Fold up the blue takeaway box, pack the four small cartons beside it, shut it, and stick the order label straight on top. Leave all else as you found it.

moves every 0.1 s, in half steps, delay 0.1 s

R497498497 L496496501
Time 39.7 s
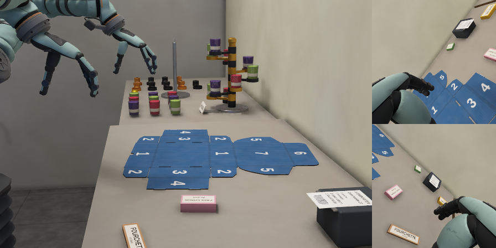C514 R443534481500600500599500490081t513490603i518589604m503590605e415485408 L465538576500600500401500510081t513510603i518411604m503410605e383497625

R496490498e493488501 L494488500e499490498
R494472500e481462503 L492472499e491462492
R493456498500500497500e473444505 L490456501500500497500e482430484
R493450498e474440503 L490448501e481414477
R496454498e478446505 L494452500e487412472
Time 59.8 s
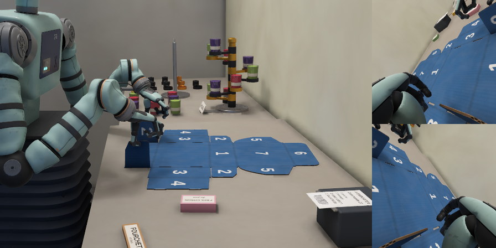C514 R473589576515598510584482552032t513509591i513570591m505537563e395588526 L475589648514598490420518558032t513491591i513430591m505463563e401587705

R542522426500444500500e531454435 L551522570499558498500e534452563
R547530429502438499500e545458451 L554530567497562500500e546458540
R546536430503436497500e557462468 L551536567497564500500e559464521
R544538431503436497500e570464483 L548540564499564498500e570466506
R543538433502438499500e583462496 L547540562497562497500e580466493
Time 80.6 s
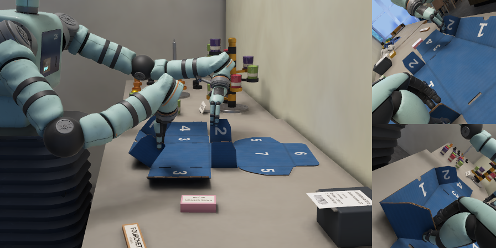C514 R480592580490599501504500600000t514536604i519545605m508546605e430566515 L521591643490599500504500600026t513480605i518442605m504442605e460550685

R512516495
R520524493 L497498497t500494500i500505500m500505500
R528534492 Lt500495500i500505500m500505500
R527542495 L496498495t500495500i500505500m500505500
R523546496 L496498495t500495500i500505500m500505500
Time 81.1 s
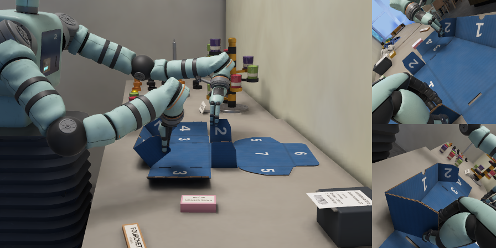C514 R484595579489599501504499600000t514536604i518545605m508546605e431567517 L521591643490599500504500600014t513474605i518447605m504447605e460551685

R514542498499498498500 L496496495t500495500i500506500m500505500
R506534498 L496496495t500495500i500506500m500505500
R502522499 L496496495t500495500i500506500m500505500
R499512498 L495496497t500495500i500505500m500505500
L495498497t500492497i500506498m500502499
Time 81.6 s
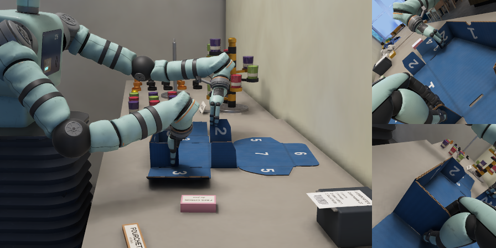C514 R489603579489599501504500600000t513536604i518545605m508546605e432569521 L521591642489599500504500600002t513468605i518454606m504454605e460551684

L495500497t502479490i499513493m500505496
L495502497t505468481i498520488m501509494
L496504498500500497500t505466479i497522487m501510494
L493506501499500490500i496523487
L486508502499500480500t505468481
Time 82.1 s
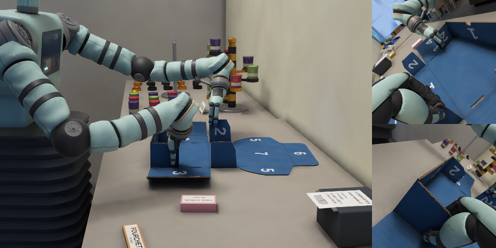C514 R489604579489599501504500600000t513536604i518545605m508546605e432569521 L520591641490600500504500600000t513465604i518456605m505455604e459552684

L478508502499500467500
L474508503499498459500
L470510504498500454500
L467512504498500457500
L464512504499500467500
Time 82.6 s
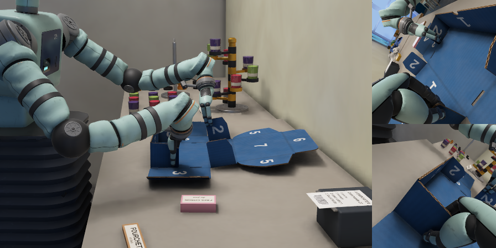C514 R489604579489599501504500600000t513536604i518545605m508546605e432569522 L516591641522598499504500600000t513465604i518456605m505455604e447565695

L463514502500500479500
L471512503
Rm496486492 L481510503
L490508501
hold
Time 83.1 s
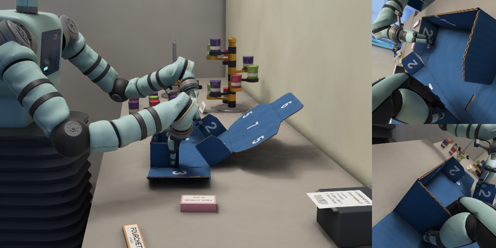C514 R489604579489599501504500600000t513536604i518545605m508546605e432569522 L510592641539592499503500600000t512465604i518456605m505456604e437573700

hold
hold
hold
L491508502500500503500t507468481m499510495e493508495
L481514503501500504500
L470524502501500507500
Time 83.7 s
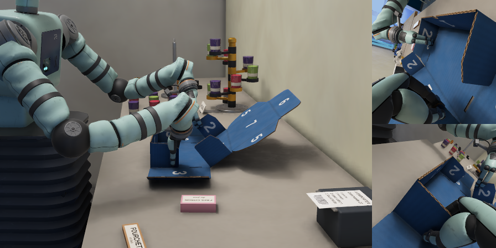C514 R489604579489599501503500600000t513536604i518545605m507546605e432569522 L509593641538592498503500600000t513465604i518456605m505456604e436574700

L464532501501498510500
L466540503501498510500
L473542502501500507500
L479538500501500502500
L484532500501500492500
